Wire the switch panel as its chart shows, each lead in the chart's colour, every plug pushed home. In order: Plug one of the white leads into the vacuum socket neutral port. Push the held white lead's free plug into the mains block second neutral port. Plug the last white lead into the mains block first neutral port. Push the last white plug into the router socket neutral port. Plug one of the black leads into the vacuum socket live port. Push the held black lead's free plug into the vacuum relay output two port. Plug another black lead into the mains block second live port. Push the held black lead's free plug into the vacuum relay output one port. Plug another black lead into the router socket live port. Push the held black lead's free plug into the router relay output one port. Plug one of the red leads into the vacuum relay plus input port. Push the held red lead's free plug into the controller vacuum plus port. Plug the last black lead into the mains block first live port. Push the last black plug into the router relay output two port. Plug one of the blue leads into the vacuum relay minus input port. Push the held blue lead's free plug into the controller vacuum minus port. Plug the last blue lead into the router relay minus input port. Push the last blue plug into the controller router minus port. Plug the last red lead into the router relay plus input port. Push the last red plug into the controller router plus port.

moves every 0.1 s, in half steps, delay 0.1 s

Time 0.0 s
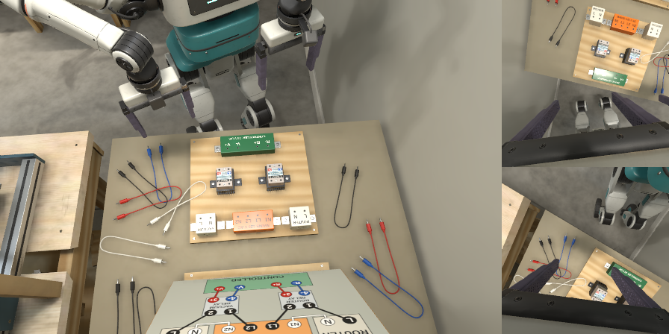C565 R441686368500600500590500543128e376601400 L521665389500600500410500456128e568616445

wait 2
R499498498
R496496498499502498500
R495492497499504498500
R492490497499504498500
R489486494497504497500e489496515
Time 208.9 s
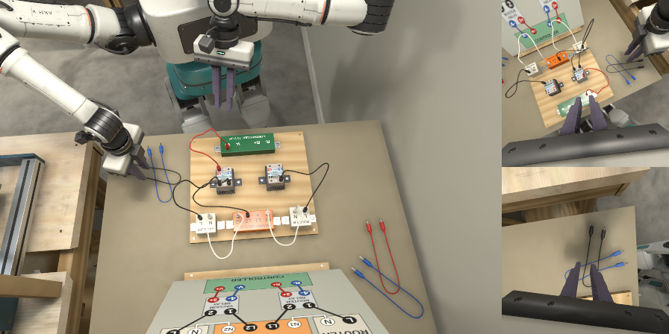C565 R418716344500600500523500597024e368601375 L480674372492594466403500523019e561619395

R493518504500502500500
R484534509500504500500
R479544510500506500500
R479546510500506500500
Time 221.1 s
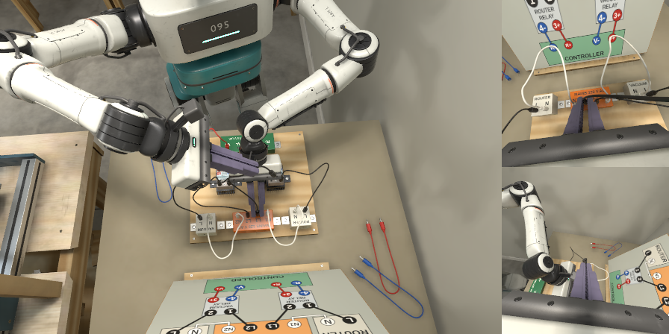C565 R501648317570571505508500400002e390608353 L502715312504584446400500493011e561645388

L500512500503500500500
L500512500
L500512500
L500514500
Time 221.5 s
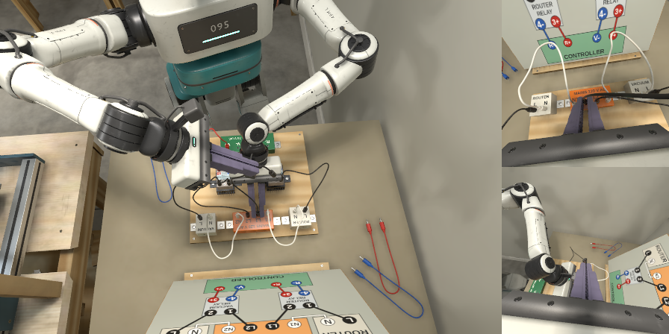C565 R501647317570571505508500400002e390608353 L502717312504585447400500493011e561646388

L500516500
L500518500500500500500
L500520500
R500502497 L500522500
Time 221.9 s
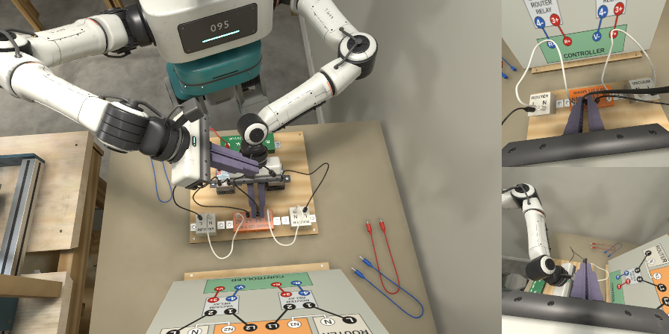C565 R501647317570571505508500400002e390608353 L502718312504584446400501493011e561647388

L502526499
L502526499
hold
hold
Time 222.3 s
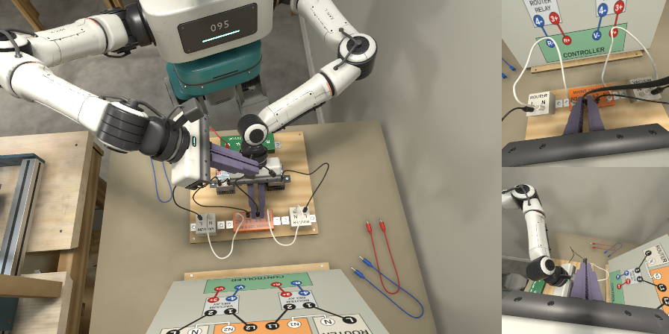C565 R501647317570571505508500400002e390608353 L502719312504584446400501493011e561647388

hold
L501510502500500500510
L501502502500500500508
L500500500
hold
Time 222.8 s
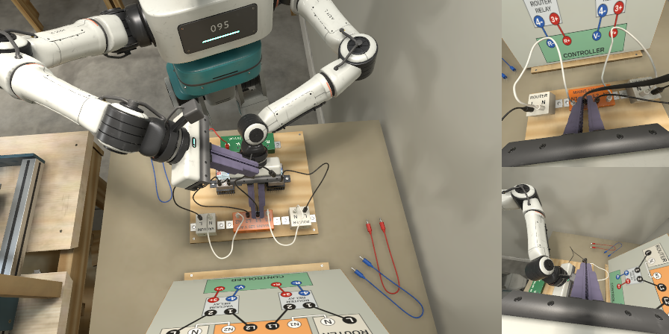C565 R501648316570571505507500400002e390608353 L502719312504584445400501493011e561647388

L500500500
L501496502
L499484511
R501502502 L498468523
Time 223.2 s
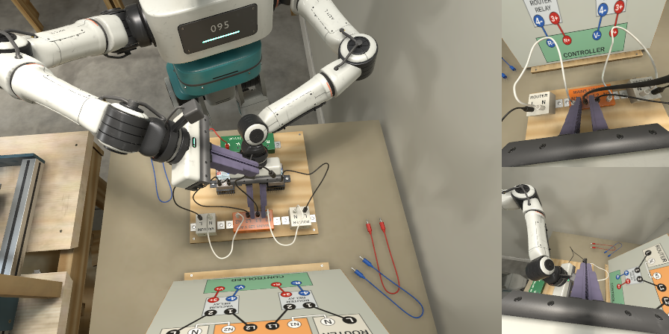C565 R501648316570571505508500400002e390608353 L502719312504584446400501493019e562646389

R501508510 L501456531
R501518520 L503450537
R504526529e483508502 L506440550
R505532536 L510428560
